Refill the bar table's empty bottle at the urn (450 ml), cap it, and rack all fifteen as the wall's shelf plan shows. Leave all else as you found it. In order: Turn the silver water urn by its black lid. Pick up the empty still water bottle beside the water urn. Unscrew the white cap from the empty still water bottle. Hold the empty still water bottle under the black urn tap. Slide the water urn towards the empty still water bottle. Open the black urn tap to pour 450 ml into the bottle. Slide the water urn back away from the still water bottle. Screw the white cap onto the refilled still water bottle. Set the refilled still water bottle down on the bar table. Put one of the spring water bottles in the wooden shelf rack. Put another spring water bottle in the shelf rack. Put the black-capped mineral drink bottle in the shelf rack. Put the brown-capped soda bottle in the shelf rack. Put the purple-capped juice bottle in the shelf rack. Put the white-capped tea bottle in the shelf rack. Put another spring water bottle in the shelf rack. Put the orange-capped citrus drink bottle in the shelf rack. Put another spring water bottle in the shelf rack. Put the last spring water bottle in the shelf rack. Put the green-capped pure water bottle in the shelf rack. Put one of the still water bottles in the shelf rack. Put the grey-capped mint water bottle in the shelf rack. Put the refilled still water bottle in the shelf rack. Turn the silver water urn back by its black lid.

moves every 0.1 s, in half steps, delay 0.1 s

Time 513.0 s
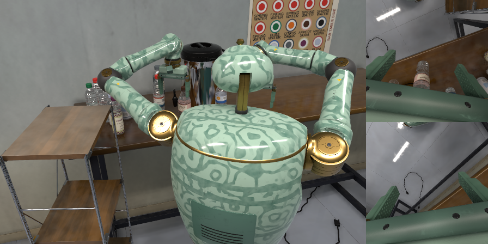C528 R571635536500600500406500535110e626585488 L486631557500600500406500535110e428598520

hold
R500494498 L500494498
R500480498e497478494 L500480498e499478496
R500464498e495458493 L500464498e499460494
R500450498e492446491 L500450498e501448494
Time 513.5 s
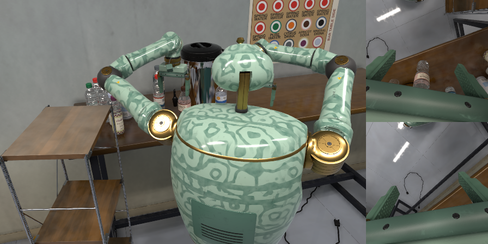C528 R571631536500600500406500535110e625580487 L486627557500600500406500535110e428594519

R500446498e492448491 L499448496e503448493
R500454498e495454493 L500452498e501452496
R500460500e497458494 L502458500e501456496
R500462500e497460496 L502464502e500458498
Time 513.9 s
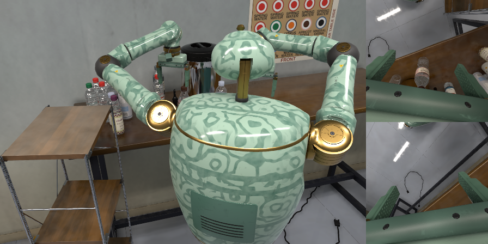C528 R571621535500600500406500535110e624570485 L486616556500600500406500535110e429583518

R502460500e497458496 L500462500e500458498
R502460500e497458496 L500460498e499456496
R500470500e500464498 L500468498e498462498
R500486500e500478502 L500484500e498478498
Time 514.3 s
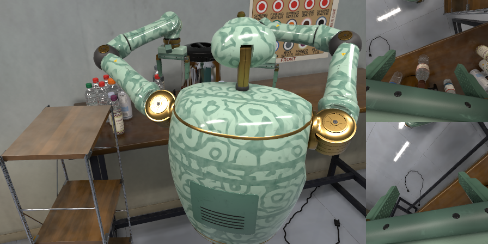C528 R571613535500600500406500535110e623561485 L486609556500600500406500535110e429574518

hold
hold
hold
hold
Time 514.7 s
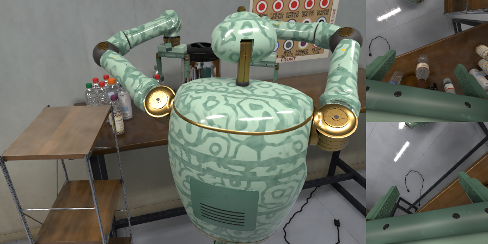C528 R571613536500600500406500535110e623560485 L486609557500600500406500535110e429573518

R489506498502496514500 L513492508509490492500
R478514500505494532497 L529484517518480485496
R472520503506490546500 L545478525527470477500
R466522504507488556500 L554472532532464470497
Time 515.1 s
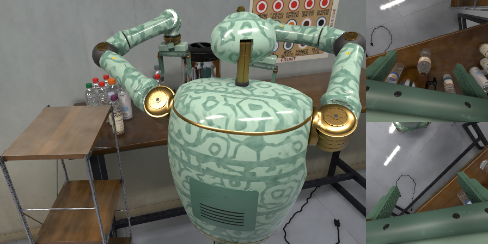C528 R568615536485599502406485531107e628564485 L490607559507599509404504526106e428574518

R460522503506488562500 L557470537535460468500
R458520501507488566497 L557466537537458466497
R460514503507492566500 L557466537539458465500
R462506502505498564500 L555464538539460465497
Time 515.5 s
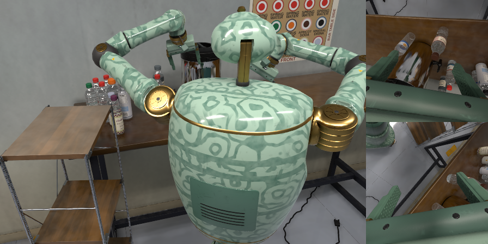C528 R560619537444582503420444522104e641583485 L501600567522590538403523500100e428574518

R464498504500504563500 L553464538539464465500
R466490506498508563496 L551462536537468466497
R467484508494512564500 L546462535537478466500
R469476507492518562500 L544464535539488465497
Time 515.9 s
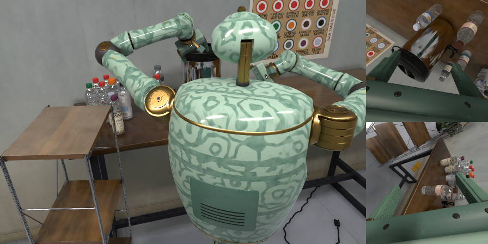C528 R552618538411544506458413525100e647611482 L514592577529566569415551486094e431574520

R471470509488522561500 L540464534541498465500
R476468512485524559497 L538462532541508467497
R481470517482528560500 L534460531541520469500
R487472522481530558500 L532460531544528470500e475546494
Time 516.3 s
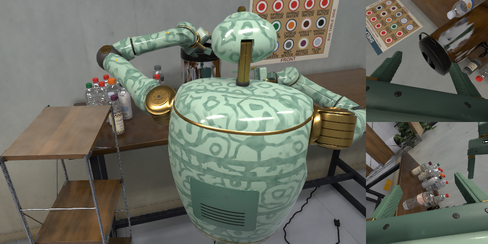C528 R547612540402510518497407536097e646625478 L521585583541539582428569503088e430578521

R496476527479532554500 L529462530546536472500e476542490
R503482530476534551496 L529460526546540474495e481548495
R510488535474536549500 L526460524546540474500e490552504
R515492542471538547500 L524462520544540474497
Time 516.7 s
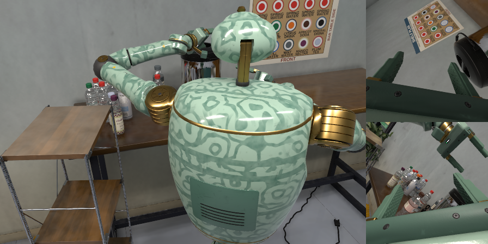C528 R548608547414476545546424547093e641643471 L528575590568498573451573548083e426589521

R522496547469538544500 L517470515541542481500
R528500546466540540497e508480511 L508476513537542488497
R532508545466542538500e503478516 L497482509530538499500
R531518539463542534500e491488518 L488486504526536508497
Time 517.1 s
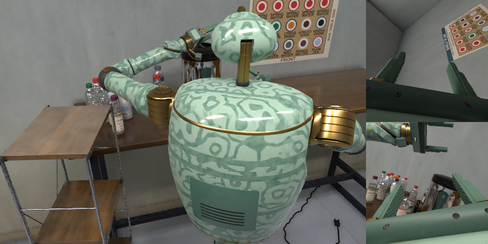C528 R553608558440468573577455544090e641642473 L530570593585476546475559576077e429600524

R532522531462544531500 L479490495521536517500
R530530523460544527496 L470496489515534528496
R531538515459546523500 L459502483511530541500
R532544509457546519500 L450510480507528552497
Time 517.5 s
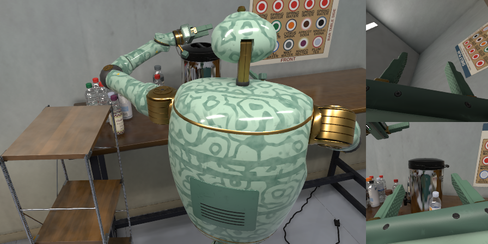C528 R559613563468480592594480528086e637643475 L525569592596486524485547587070e429597525

R530550499454546516500 L443514477503526556500
R529552493454546514497 L441514477500522559496
R529552489455546511500 L444516479498516559500
R527550490457542511500 L448514480493510558500
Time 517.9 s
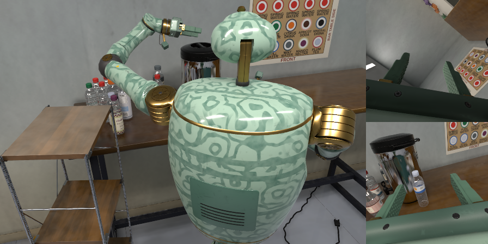C528 R566623563501509600600497500083e624651477 L513572588596526507483539590063e430587524

R522540488465534510500 L455514483489502557500
R517528491475526506500 L461512486486492553495
R509514494486514502500 L467512487484484551500
L472512488482476550497
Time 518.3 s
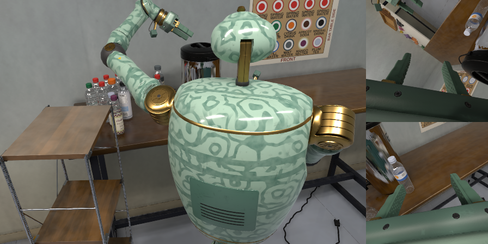C528 R571632562521532592598500478083e606658477 L503575584577564505463538585058e435574524

L476512492482468548500
L480512491479460546497
L482512491479458544500
L482512491479458544500
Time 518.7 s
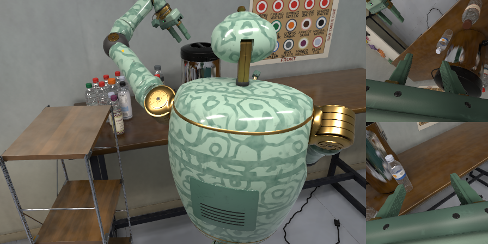C528 R571632562521533592597500477083e606658477 L498578583549586510431532564052e439565522

L482510491479456544500
L482508489479456544495
L482508489481460544500
R500500498 L482508489482462539500
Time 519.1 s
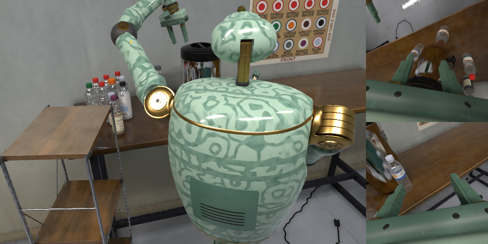C528 R571632562521533592597500477083e605658477 L493580581517598506407514534047e449556522

L486504490485470531500
L490502491487478522500
L495502495494488513500
hold
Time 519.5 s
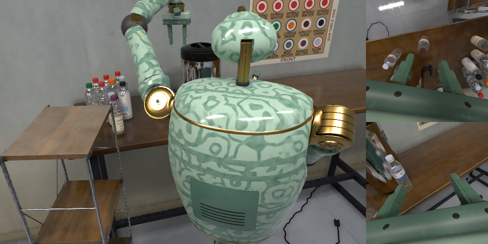C528 R571632562521533592597500477083e605658477 L491581579500600499401501517047e456551522

hold
hold
hold
hold
B501500500
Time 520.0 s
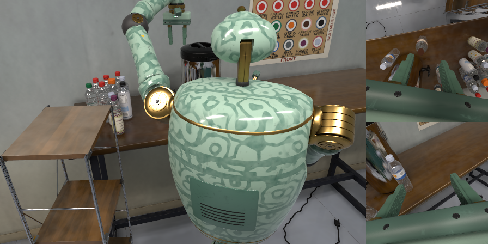C528 R571632562521533592597500477083e605658477 L491581579499600499401500517047e457551522

B503499501
B505498503
B506497504
B508496504
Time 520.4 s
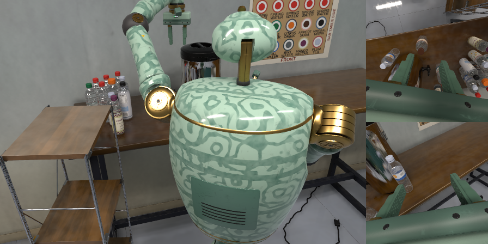C528 R571632563521533592598500478083e606658478 L491581580500600499401500516047e457551522

B510495505
B512494506
B514493507
B516492507
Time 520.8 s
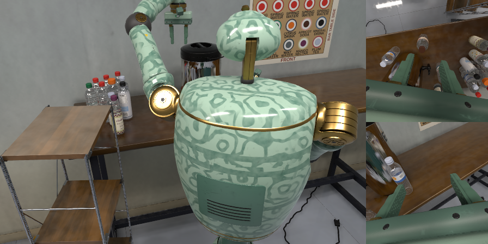C528 R573632567519533593598500480083e610658484 L493581583500600499401500514047e460551525

B517491508
B519491509
B521491510
L500498500 B522490511
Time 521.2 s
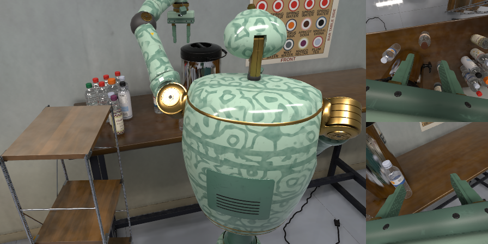C528 R576632575517533593598500482083e615658492 L496581588500600499401500512047e464551529

B523489512
B525488512
B526487513
B527487513
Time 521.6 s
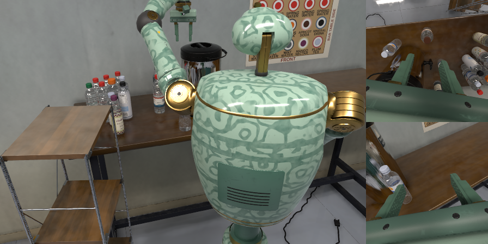C528 R579632584513533594599500486083e621658503 L499581595500600499400500508047e469551535

B528487513
B529487514
B529486515
B530486515
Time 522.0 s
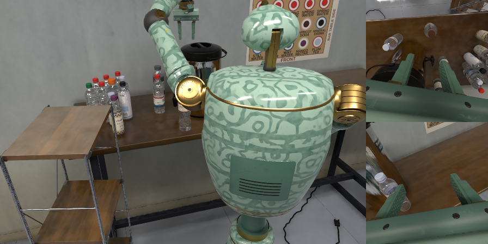C528 R582632594510533594599500490083e626658513 L501581602500600499400500505047e473551540

B530486515
B531485515
B531485515
B531485515
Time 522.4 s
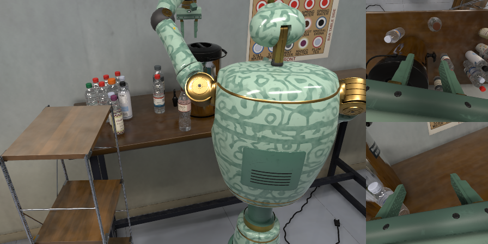C528 R586632608505533594600500495083e635658530 L505581611500600499400500500047e481551549

B532485515
B532485516
B531486516
B530486515
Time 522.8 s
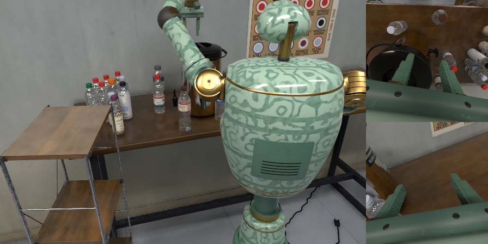C528 R589632620501533594600500499083e641658545 L508581620500600499400500495047e486551557

B530486514
B530486514
B529486514
B528486514
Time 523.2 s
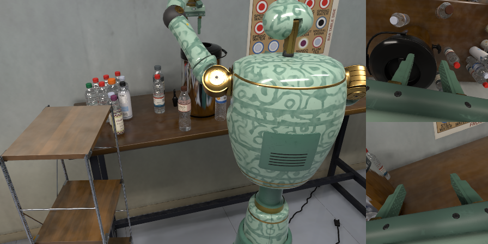C528 R591632632497533594600500503083e647658560 L510581629500600499400500491047e491551564

B527487514
B526488513
B525488512
B524489511
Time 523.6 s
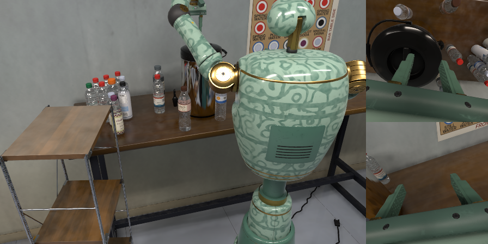C528 R592632642494533594600500507083e650658570 L511581635500600499401500487047e494551570

B523489511
B521490511
B520491510
B518492509
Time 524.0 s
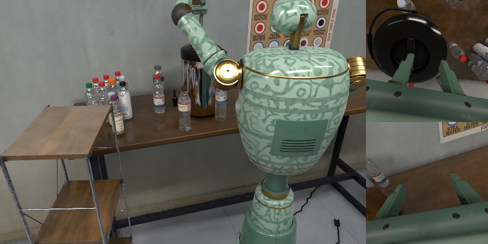C528 R593632652490533594599500511083e654658583 L512581643500600499401500484047e498551577

B516492508
B515493507
B513494506
B511494505
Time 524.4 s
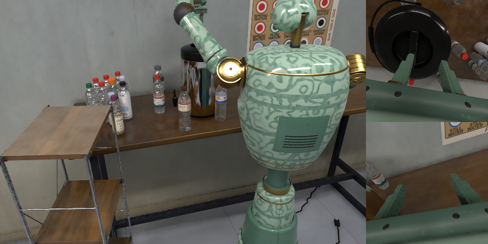C528 R594632658488533594599500513083e655658591 L513581647500600499402500482047e500551581

B509495504
B507497504
B505498503
B503498502
